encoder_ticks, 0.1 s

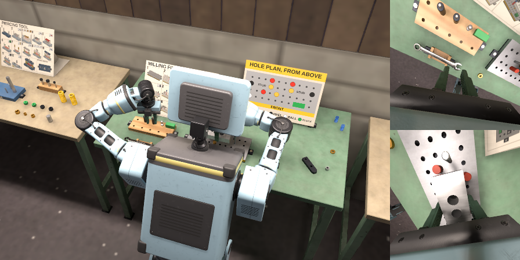R joints 125 12 -86 96 94 -94 -4, 465 10 75, 0 0 -100, 100 -2 0, 56. L joints 139 74 -82 126 -71 106 -110, 378 338 166, 0 0 -100, 24 -97 0, 29. Torso joints 344. Base. Camera -763 -315 1468, 64 24 -73, 31 -95 -4
3469,2184,1069,3142,3117,976,2000,56,3631,2886,1111,3484,1241,3259,792,29,344,0,0,2048

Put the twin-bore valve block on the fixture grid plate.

3460,2185,1064,3144,3108,982,2001,46,3631,2887,1111,3485,1241,3259,793,29,345,0,0,2048
